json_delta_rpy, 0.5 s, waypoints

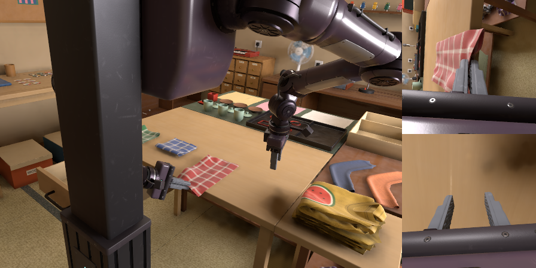R 470 -137 872, 18 0 -98, -97 -17 -17, 45. L 247 72 790, 82 -41 -40, -44 0 -90, 3. Base. Camera -403 -441 1332, 75 54 -39, 60 -80 6

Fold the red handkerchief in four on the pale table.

{"left": {"position": {"x": -1.5, "y": 0.1, "z": -5.2}, "rotation": {"roll": 0.1, "pitch": 0.1, "yaw": 0.0}, "grip": 0.01}, "base": {"forward": 0.6, "left": -0.4, "turn_left": 0.0}}
